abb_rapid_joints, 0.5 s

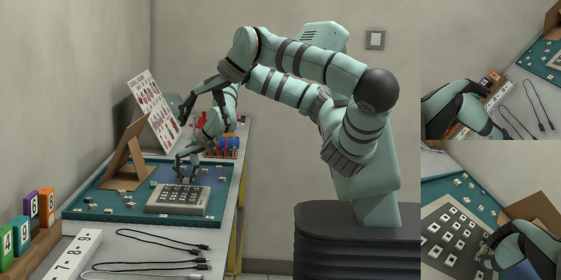R joints 121 44 -98 114 95 -95 141, 522 -36 75, 0 -1 -100, 98 -21 0, 16, tips 13 25 104, 17 53 105, 3 54 105. L joints 52 129 -8 115 140 -81 55, 439 350 316, 0 0 -100, -100 0 0, 81, tips 13 10 103, 18 -89 104, 3 -90 105. Torso joints 138. Base. Camera 303 1880 616, 8 -97 -22, -100 -9 3
T_ROB_R: MoveAbsJ [121.4,43.7,-98.2,113.7,94.8,-94.5,141.5], vmax, fine, tool0;
T_ROB_R: g_MoveTo 15.7;
T_ROB_R: Set_thumb [12.8,24.8,104.3];
T_ROB_R: Set_index [17.4,52.6,105.4];
T_ROB_R: Set_middle [3.3,53.5,105.0];
T_ROB_L: MoveAbsJ [52.0,129.2,-8.5,114.9,139.9,-81.0,54.5], vmax, fine, tool0;
T_ROB_L: g_MoveTo 80.6;
T_ROB_L: Set_thumb [12.7,10.3,103.3];
T_ROB_L: Set_index [17.8,-89.0,104.3];
T_ROB_L: Set_middle [3.4,-89.5,105.2];
Set_torso [137.9];
Set_base [0.0,0.0,0.0];

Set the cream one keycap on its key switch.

T_ROB_R: MoveAbsJ [120.3,30.2,-94.1,101.9,92.8,-91.6,133.0], vmax, fine, tool0;
T_ROB_R: g_MoveTo 0.7;
T_ROB_R: Set_thumb [13.7,35.5,101.4];
T_ROB_R: Set_index [17.1,44.8,103.2];
T_ROB_R: Set_middle [3.5,50.1,103.3];
T_ROB_L: MoveAbsJ [51.8,129.3,-8.2,115.0,139.9,-81.0,54.6], vmax, fine, tool0;
Set_base [0.0,0.1,0.0];
